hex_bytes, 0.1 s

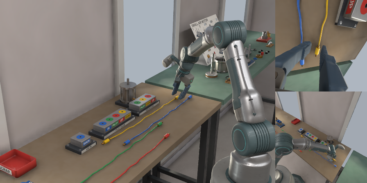R 199 772 1807, -22 94 27, -69 -35 64, 31. Camera 1664, 0 39 92, 100 0 0

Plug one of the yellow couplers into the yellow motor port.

7E97FE84D8018147CABD7
